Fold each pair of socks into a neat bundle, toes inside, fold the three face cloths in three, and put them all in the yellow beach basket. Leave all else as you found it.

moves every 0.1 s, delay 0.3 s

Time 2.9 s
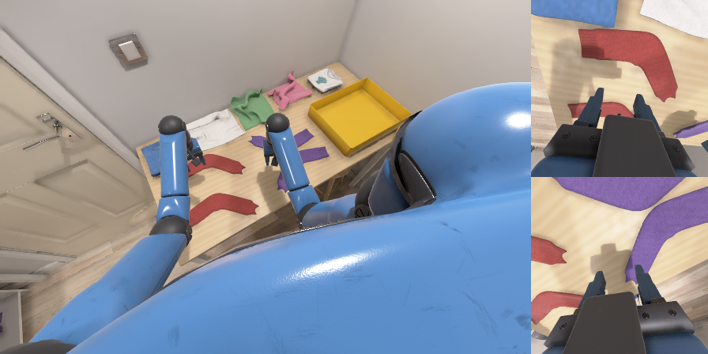C563 R497684363501600500600499505055e529645293 L420680355500600500587500549055e433630276

R462505505501510501500 L480511504
R465505504500509501500 L483511504500499500500
R471505504500508500500 L486511504
R476505503500506500500 L489511504
R480507502500505501500 L492511503
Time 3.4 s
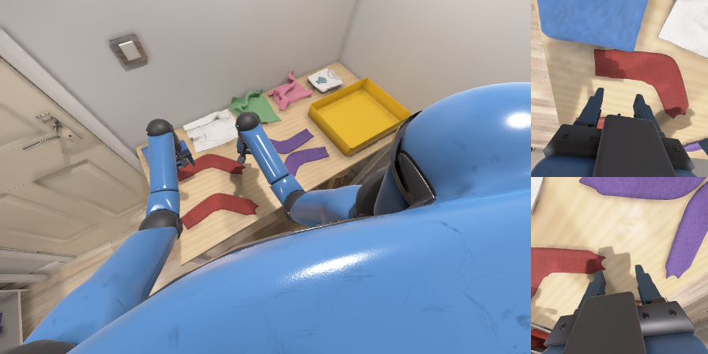C563 R476686366500600500599500486055e518640300 L409686357500600499586500551055e427627280

R483509501500505501500 L493511503
R485512501500504501500 L494512503
R487515501500504500500 L495513503
R488515501501504500500 L496513503
R489514500501503500500 L496512502
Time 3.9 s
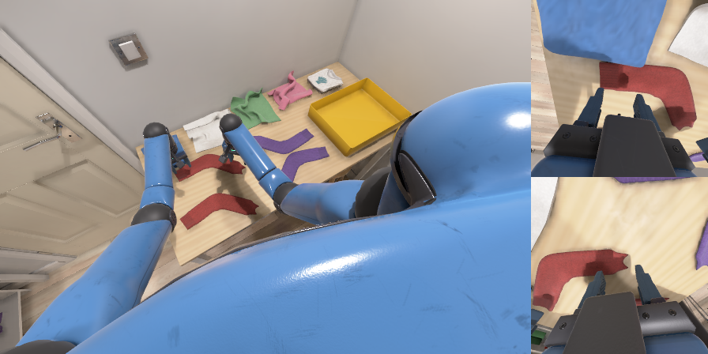C563 R463692367500600499597500474055e512637304 L403693359500600499586500551055e425623283

R492512500500502500500 L497508502
R495508500500502501500 L498506501
R498504500
hold
hold
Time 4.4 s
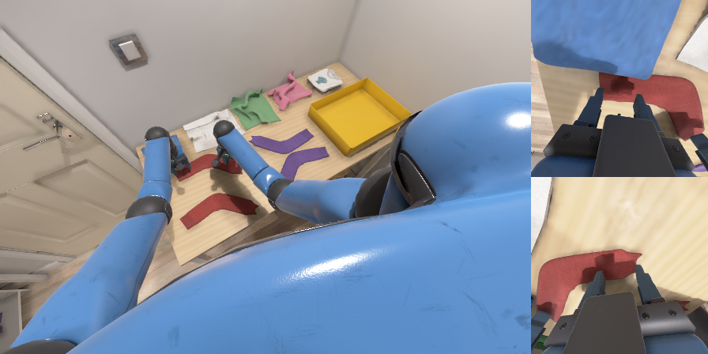C563 R458699367500600500595500469055e509635306 L401699360500600499586500551055e423620286

hold
R500505499 L500505500
R500510499 L500510500
R500512500 L500512500
R500511501 L500512500
